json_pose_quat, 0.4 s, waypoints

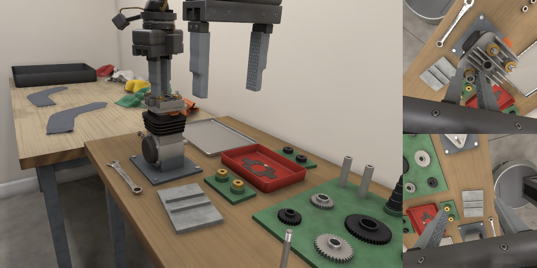R 444 -298 266, 0 0 -100, -100 -6 0, 76. L 457 -33 201, 0 0 -100, 85 53 0, 21. Base. Camera 235 -590 339, 47 80 -37, 87 -49 3
{"right": {"position": [0.444, -0.298, 0.266], "rotation": [0.000, -0.728, 0.686, 0.000], "gripper": 0.076}, "left": {"position": [0.457, -0.033, 0.201], "rotation": [0.000, 0.485, 0.875, 0.002], "gripper": 0.021}, "base": [0.000, 0.000, 0.000]}

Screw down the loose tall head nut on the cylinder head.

{"right": {"rotation": [0.000, -0.727, 0.686, 0.000]}, "left": {"gripper": 0.000}}
